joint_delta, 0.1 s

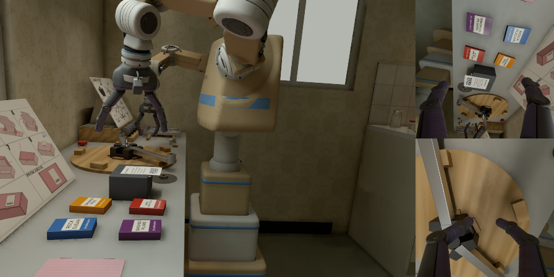R joints 108 40 -120 120 -66 -2 -23, 348 -275 880, 6 0 -100, -98 -19 -6, 39, tips 0 -28 146, 0 28 146. L joints 157 80 -136 123 -84 28 -30, 289 393 1018, 9 -30 -95, 96 28 0, 126, tips 0 75 146, 0 -74 147. Torso joints 494. Base. Camera 168 1048 1125, -8 -98 -19, -100 7 6

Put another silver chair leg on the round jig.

R522615471484497488514500t500500500i500500500 L498500499500501498500500 T501
